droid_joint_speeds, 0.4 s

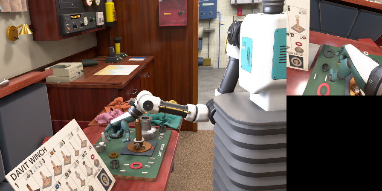R joints 9 6 98 10 -62 35, 531 -235 117, 19 41 -89, 90 -43 0, 33, tips 15 13 110, 15 80 110, 6 43 74, -10 40 66, -21 39 60. Torso joints 405. Base. Camera 478 971 677, -6 -96 -28, -100 7 -4

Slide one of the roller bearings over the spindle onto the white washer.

[0.05, -0.14, -0.37, -0.01, 0.28, -0.22, 0.65, 0.000, 0.000, 0.000, 0.000, 0.000, 0.000, 0.000, 0.000, 0.000, 0.000, 0.000, 0.000, 0.000, 0.000, 0.000, 0.000, 0.000, 0.000, 0.000]
